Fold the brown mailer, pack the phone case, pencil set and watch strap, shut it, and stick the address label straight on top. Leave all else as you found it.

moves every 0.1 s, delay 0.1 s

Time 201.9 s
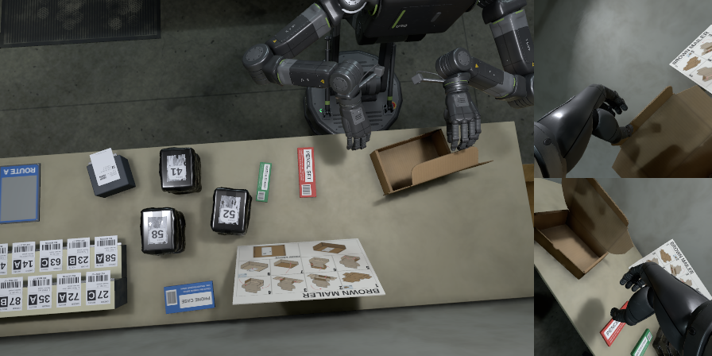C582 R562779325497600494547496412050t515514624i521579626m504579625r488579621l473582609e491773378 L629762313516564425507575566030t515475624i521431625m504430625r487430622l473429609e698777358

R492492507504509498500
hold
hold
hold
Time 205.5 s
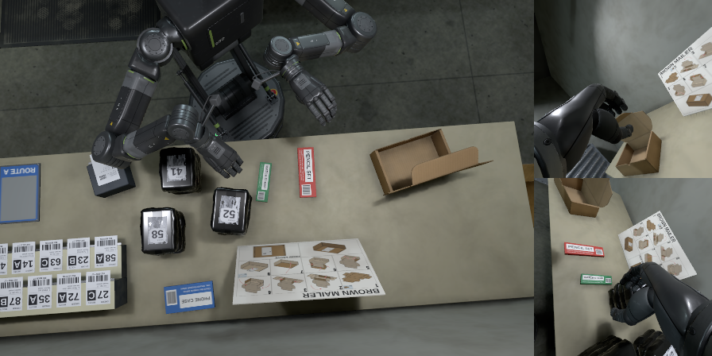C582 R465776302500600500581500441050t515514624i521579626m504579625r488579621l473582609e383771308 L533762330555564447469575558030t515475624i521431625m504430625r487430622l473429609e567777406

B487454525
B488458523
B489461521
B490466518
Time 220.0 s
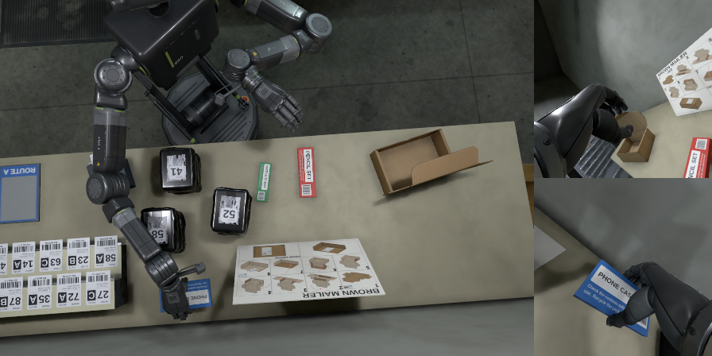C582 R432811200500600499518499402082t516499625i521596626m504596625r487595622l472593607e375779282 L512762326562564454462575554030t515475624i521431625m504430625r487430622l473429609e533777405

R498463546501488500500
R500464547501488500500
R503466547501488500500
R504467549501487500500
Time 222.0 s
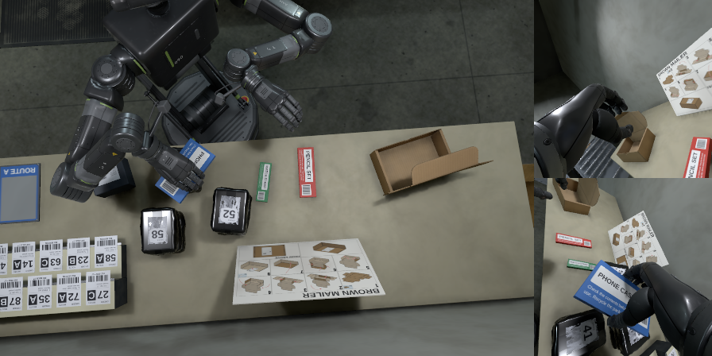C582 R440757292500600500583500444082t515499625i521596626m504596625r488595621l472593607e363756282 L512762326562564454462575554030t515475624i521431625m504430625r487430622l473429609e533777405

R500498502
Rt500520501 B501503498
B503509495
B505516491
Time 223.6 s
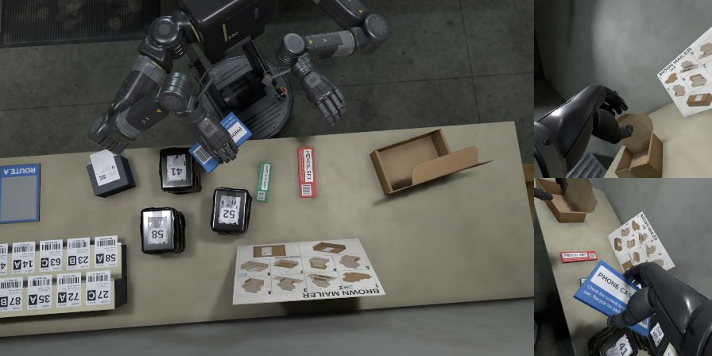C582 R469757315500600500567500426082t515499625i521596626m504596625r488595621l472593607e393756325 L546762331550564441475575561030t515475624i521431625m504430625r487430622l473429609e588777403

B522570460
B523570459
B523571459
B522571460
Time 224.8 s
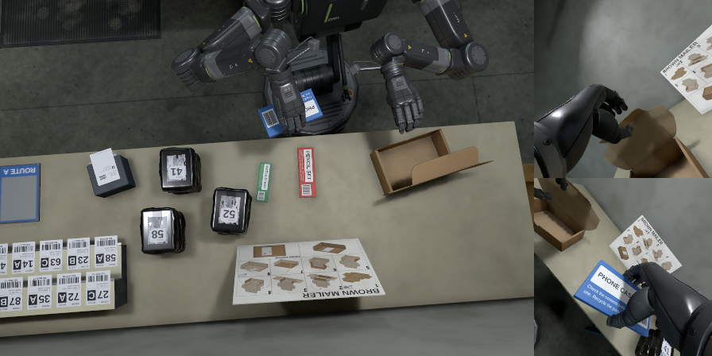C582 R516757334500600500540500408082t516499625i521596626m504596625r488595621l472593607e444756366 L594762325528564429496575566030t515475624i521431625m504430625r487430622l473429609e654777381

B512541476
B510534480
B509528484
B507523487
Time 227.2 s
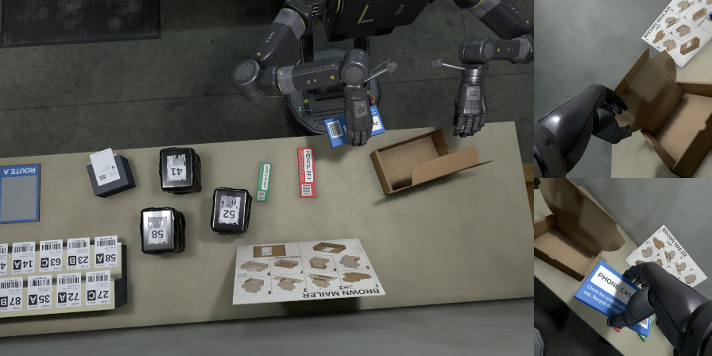C582 R566775328500600500531500405082t515499625i521595626m504596625r487595621l472593607e486759356 L643778330511588454515544588030t515475624i521431625m504430625r487430622l473429609e708779402

R549525489 L545519512515506501500
R549525489 L543518511514505500500
R548525488 L541518511513505500500
R547524488499499500500 L539518510513505500500
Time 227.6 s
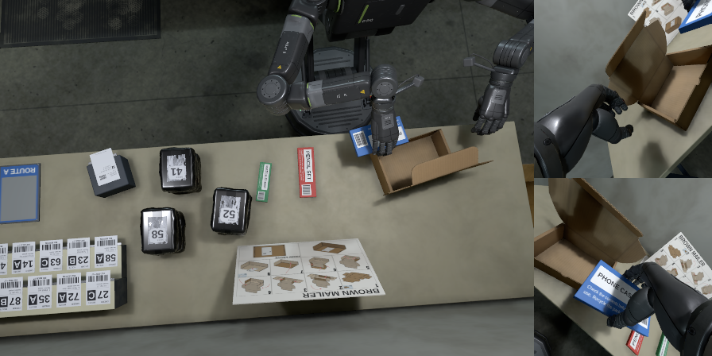C582 R588786323500600500531500405082t515499625i521595626m504596625r488595621l472593607e505764347 L663788335507596473522524594030t515475624i521431625m504430625r487430622l473429609e718773423

R546522487e542507492 L537517509512505500500
R545520487e541506495 L523510506508503500500
R544519486e541505497
R542519486
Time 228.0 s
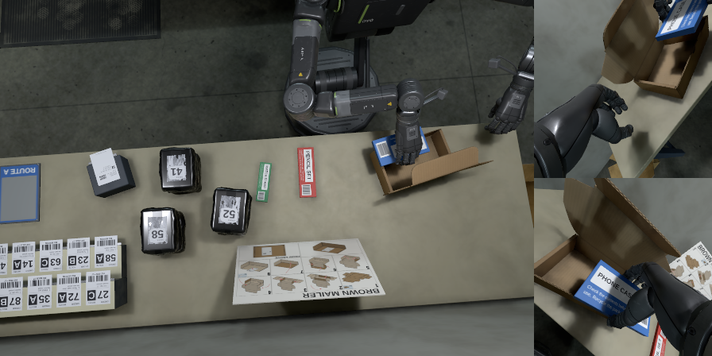C582 R608796318499600500532500405082t515499625i521595626m504596625r488595621l472593607e523767344 L678795339505599489528510595030t515475624i521431625m504430625r487430622l473429609e721769433

R539518486
R525510491
hold
R499498500t501520501r500495501
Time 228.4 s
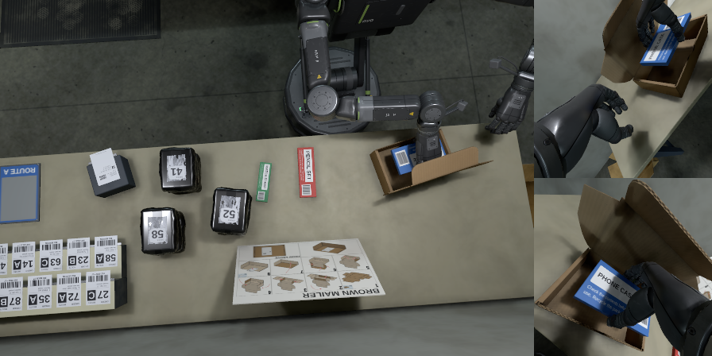C582 R624803313499600500532500405082t515499625i521595626m504596625r488595621l472593607e538769345 L678795339506599489528509596030t515475624i521431625m504430625r487430622l473429609e721769433

hold
L499499501
hold
R498499501m499494500r500497500
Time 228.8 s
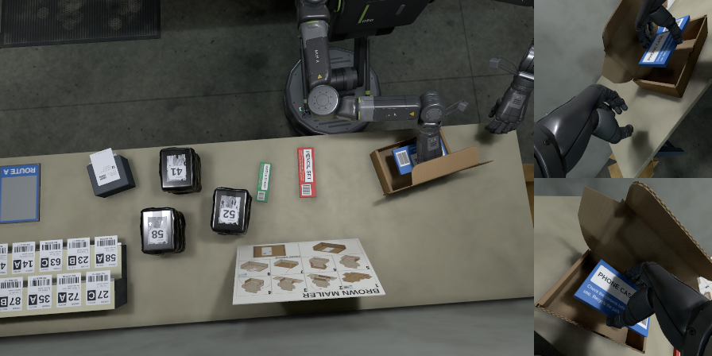C582 R624803313500600500531500405082t516498625i521595626m504595625r488595622l472593607e538769345 L677794340506599489528509595030t515475624i521431625m504430625r487430622l473429609e721769433

R497499501
hold
hold
hold
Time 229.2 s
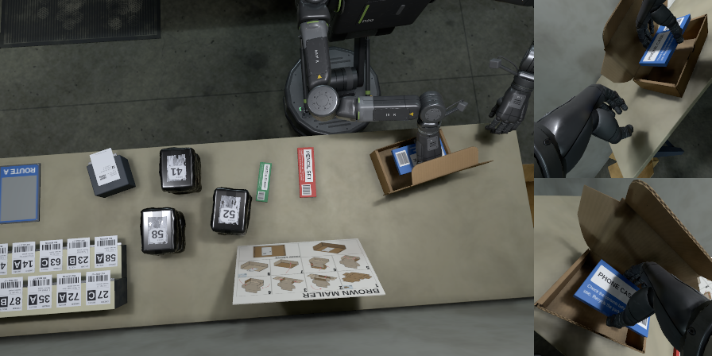C582 R624803313500600500532500405082t516498625i521595626m504595625r487595622l472593607e538770345 L678795340506599489528509596030t515475624i521431625m504430625r487430622l473429609e721769433

R502517497500501500500
R506535495
R505545497500501500500e505521504
R501543499t498520501m501494500r501496500e501520504
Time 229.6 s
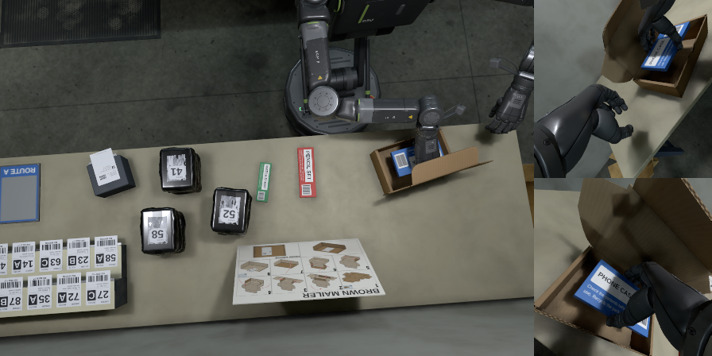C582 R625811312500600500531500405082t516498625i521595626m504595625r487595622l472593607e539773345 L678795340506599489528509596030t515475624i521431625m504430625r487430622l473429609e721769433

R498532501e499516504
R498520501
R499511501
R499510501t499515501i499492501m500496500r500497500
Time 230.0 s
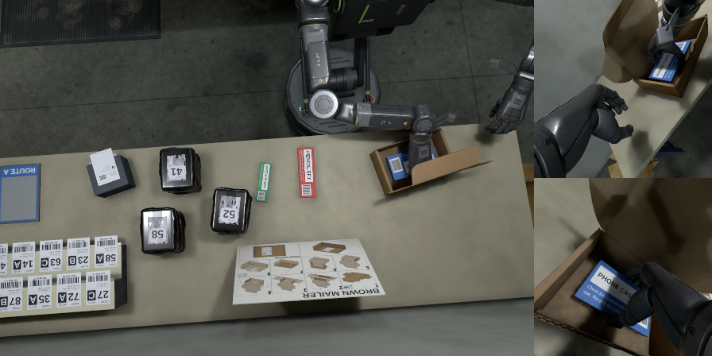C582 R626825311500600500530500405082t516498625i521595626m504596625r488595621l472593607e539780347 L678794340506599489528509596030t515475624i521431625m504430625r487430622l473429609e721769433

R499506501t500505500i500497500m500499500r500499500
R499502501t500499500i500501500m500501500r500501500
Rt500499500m500501500r500501500l500502500
Rt500499500i500502500m500502500r500502500l500503499
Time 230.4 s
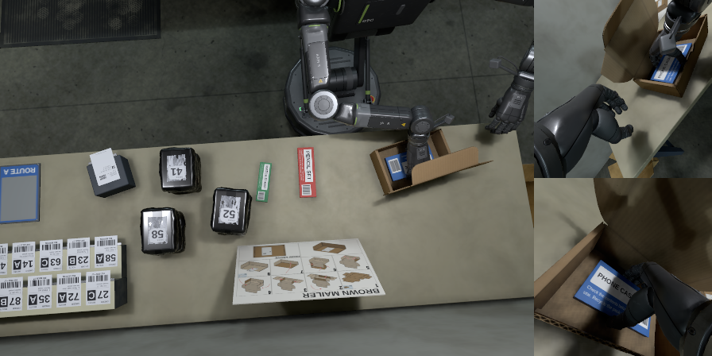C582 R626828311500600500530500405085t515497624i521596626m504596625r488596621l472593607e539782347 L678795340506599489528509596030t515475624i521431625m504430625r487430622l473429609e721769433

Rt500499500i500502500m500503500r500503500l500503499
Rt500496500i500505500m500507500r500507500l500505498
Rt500495499r500507500l500506497
Ri500503500m500503500r500504500l500506497
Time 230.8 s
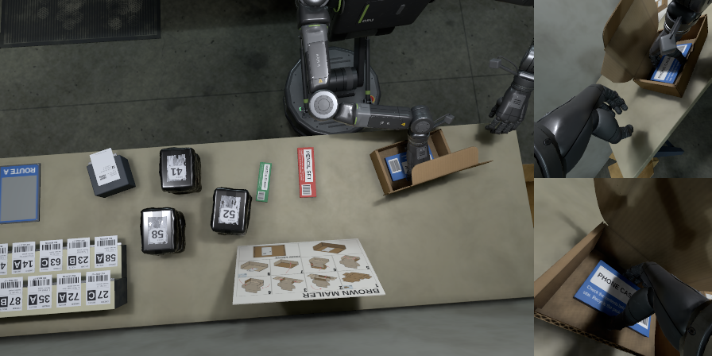C582 R626828311500600500530500405095t515492624i521602625m504602625r488602621l472599605e539782347 L678795340506599489528509596030t515475624i521431625m504430625r487430622l473429609e721769433

hold
Rt500499500l500501499
hold
hold
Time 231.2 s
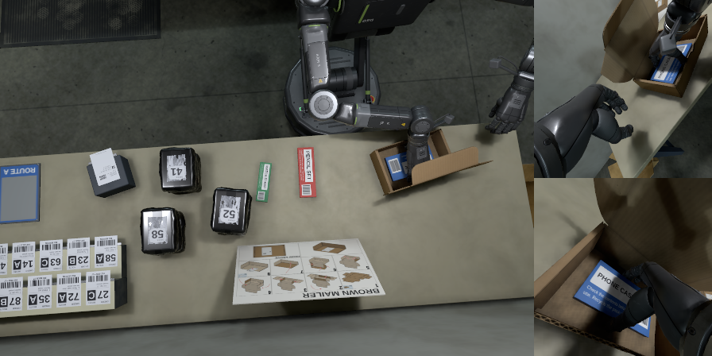C582 R626828311500600500530500405096t515490623i521601626m504604625r488604621l472603603e539782347 L678795340506599489528509596030t515475624i521431625m504430625r487430622l473429609e721769433

hold
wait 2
R499477501
R498457500
R495450500e497474494
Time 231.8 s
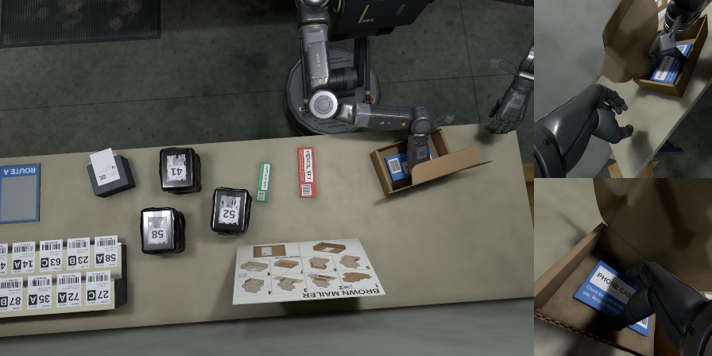C582 R626825311500600500530500405096t515490624i521601626m504604625r488604621l472603603e539781347 L678795340506599489528509596030t515475624i521431625m504430625r487430622l473429609e721769433

R488458501500499500500t500505501i500500499m500497500r500497500l500500501e491477494
R477468500500492500500t500506501i500498500m500495500r500494500l500498501
R466480499500485500500m500495500
R457489498500481500500l500496502
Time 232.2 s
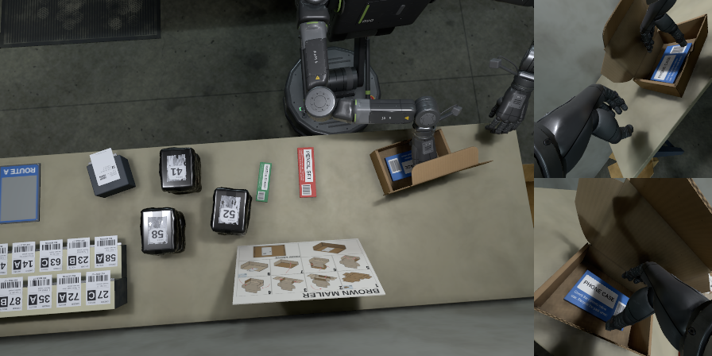C582 R621808311500600499534500406090t516494625i521598627m504601625r488601621l472602603e534772344 L678795340505599489528509596030t515475624i521431625m504430625r487430622l473429609e721769433

R452495499501480500500m500498500
R449498499501480500500i500504498
R450499498500480500500t500502500i500508498e447501514
R450503497500480500500t500509501i500504499m500498500e451500517
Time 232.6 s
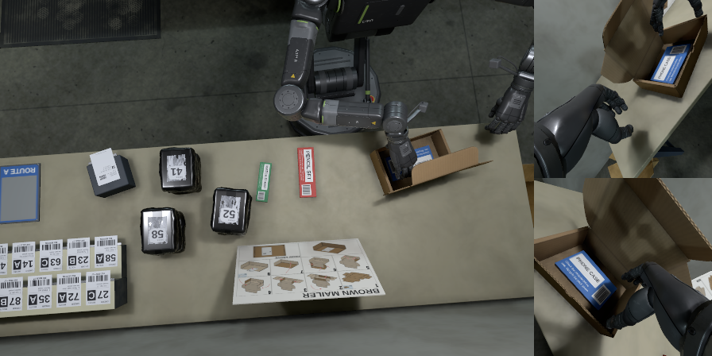C582 R602805310500600499559500419085t515496625i521595627m504598625r488598621l473596606e511773347 L677795340506599489528509595030t515475624i521431625m504430625r487430622l473429609e721769433

R450505495501480500500t499500500i500503499m499500500
R451507496501480500500i500499499m500501500
R450507497500480500500t500498500i500500499m500501500 L499499501
R449506497500480499500t500498499i500499499
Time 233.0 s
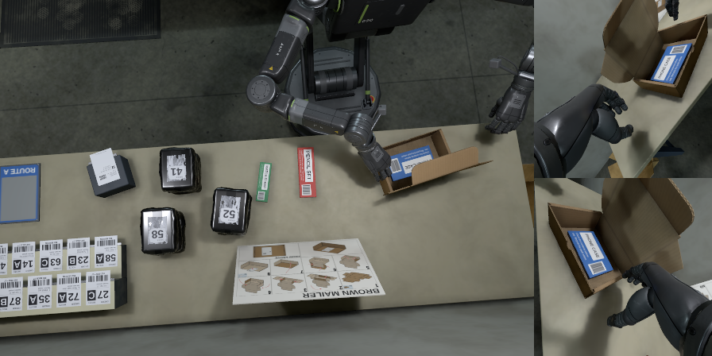C582 R581807308500600500580500440085t515498625i521599626m504597625r488598621l473596606e492774354 L678795340506599489528509596030t515475624i521431625m504430625r487430622l473429609e721769433

R450506498500480500500i500499500
R450506498500480500500
R451506497500480500500
R450507497500480500500
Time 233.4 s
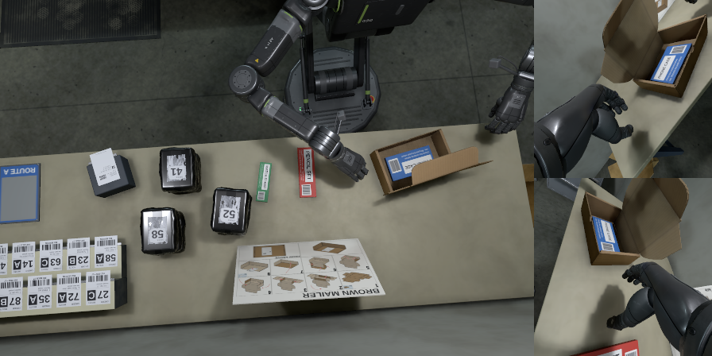C582 R560810306500600500594500466086t515496624i521598625m504597625r488598621l473596606e479775362 L677795340506599489528509596030t515475624i521431625m504430625r487430622l473429609e721769433

R450507497500480500500
R450507498500480501500e492497507
R454505498500482501500
R471502499500488500500
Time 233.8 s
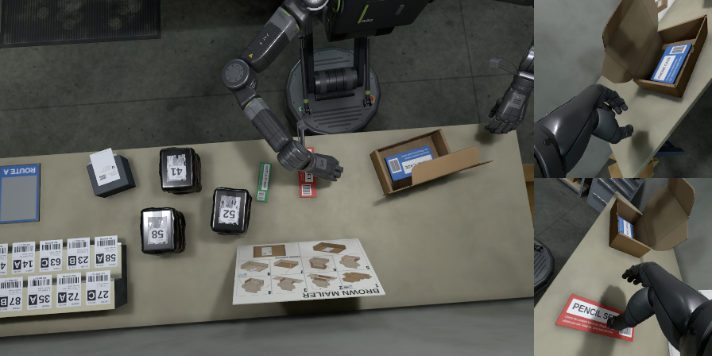C582 R539814304501600500600499494086t515496624i521598625m504597625r488598621l473596606e474776367 L677794340506599489528509596030t515475624i521431625m504430625r487430622l473429609e721769433

hold
hold
hold
hold
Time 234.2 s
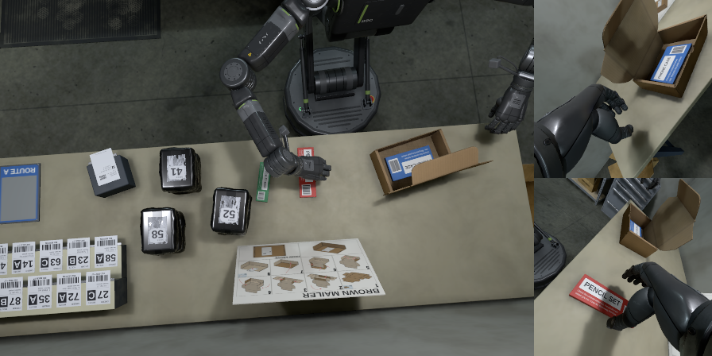C582 R532814304501600500600499505086t515496624i521598625m504597625r488598621l473596606e474775367 L677795340506599489528509596030t515475624i521431625m504430625r487430622l473429609e721769433

hold
R499518500
R499536501
R499538501
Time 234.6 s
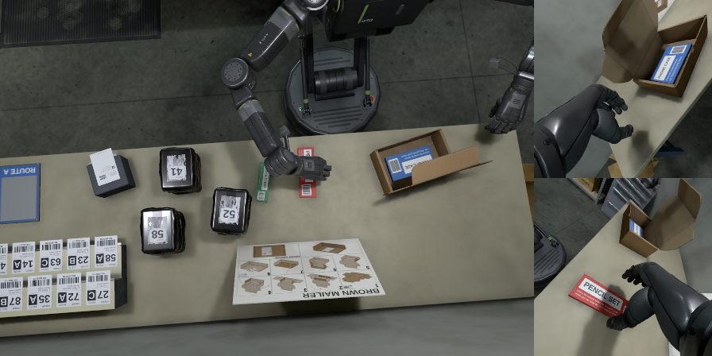C582 R532817303501600500600499505086t515496624i521598625m504597625r488598621l473596606e474776367 L677794340506599489528509596030t515475624i521431625m504430625r487430622l473429609e721769433

R499525500
R500513501
hold
hold
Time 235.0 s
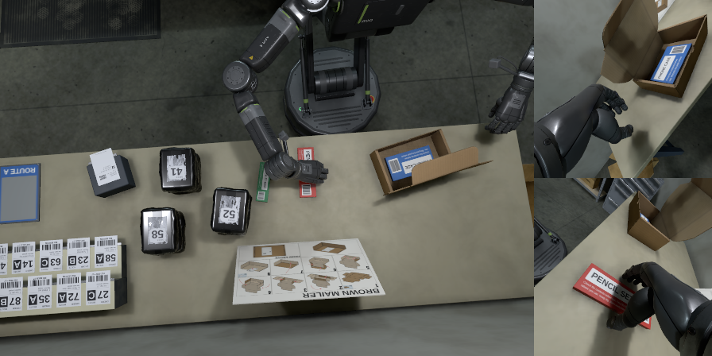C582 R532829304501600500600499505086t515496624i521598625m504597625r488598621l473596606e475781368 L677795340506599489528509596030t515475624i521431625m504430625r487430622l473429609e721769433

Rt500505500i500498500m500497500r500496500l500497501
Rt500507500i500495500m500495500r500494500l500495502
Rt500507500m500495500r500494500l499495502
Rt500507500i500496500m500495500r500494500l499495501
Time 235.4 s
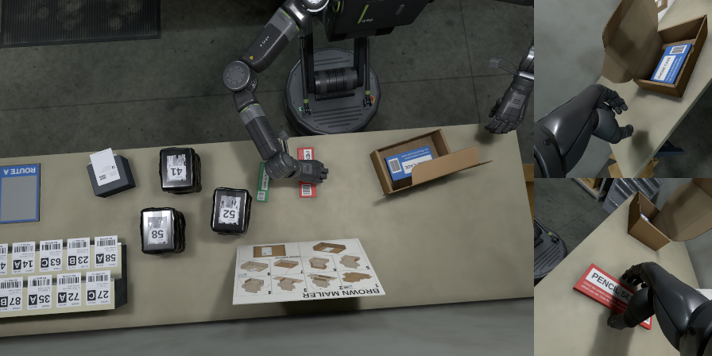C582 R532829304501600500600499505079t515501624i521595626m504595625r488595621l473591608e475781368 L677794340506599489528509596030t515475624i521431625m504430625r487430622l473429609e721769433

Rt500506500i500496500m500495500r500494500l499496500
Rt500506500i500495500m500495500r500494500l500498499
Rt500506500i500496500m500495500r500495500
Rt500505500i500495500m500495500r500495500
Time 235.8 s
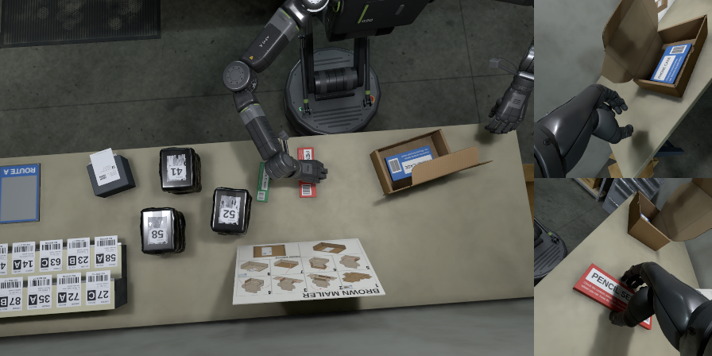C582 R532829304501600500600499505065t515508624i521589625m504588625r488587621l473584611e475781368 L677795340506599489528509596030t515475624i521431625m504430625r487430622l473429609e721769433

Rt500505500i500495500m500495500r500495500l499497500
Rt500504500i500495500m500495500r500495500l500494500
Rt500499500i500495500m500495500r500500501
Ri500495500m500501500r500501500l500495500
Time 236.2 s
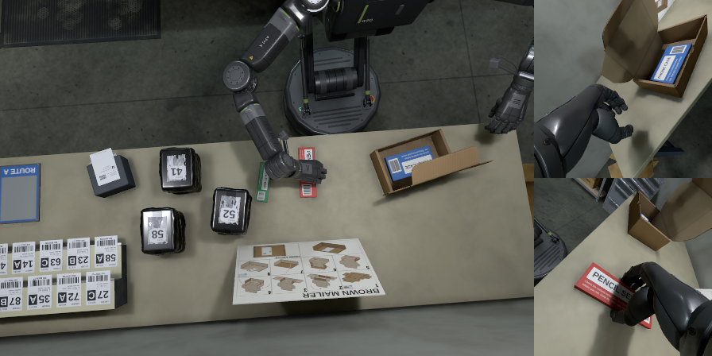C582 R532829304501600500600499505056t515512624i521583625m504583625r488582621l473581609e475781368 L677795340506599489528509596030t515475624i521431625m504430625r487430622l473429609e721769433

Rt500505500i500499500m500499500r500499500l499500500
Rt501515499i500496499m500497499
Rt501523497i500492499m500494499r500497500l500501500
Rt501522497i500489499
